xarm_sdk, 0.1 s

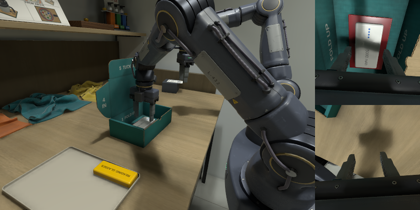R 461 -216 183, 0 1 -100, 66 -76 0, 50. L 526 35 60, 0 0 -100, -100 -2 0, 63. Base. Camera 173 576 363, 44 -82 -36, -87 -49 4
right.set_servo_cartesian([460.7, -215.7, 183.0, -179.9, -0.3, 40.9])
right.set_gripper_position(385)
left.set_servo_cartesian([526.3, 35.4, 59.6, -179.8, 0.2, -89.1])
left.set_gripper_position(490)
base.move(0.0, 0.0, 0.0)

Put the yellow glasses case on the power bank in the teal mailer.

right.set_servo_cartesian([460.3, -215.7, 183.2, -179.9, -0.3, 40.9])
right.set_gripper_position(380)
left.set_servo_cartesian([523.0, 42.8, 102.0, -179.9, 0.2, -87.6])
base.move(0.0, -0.2, 0.0)
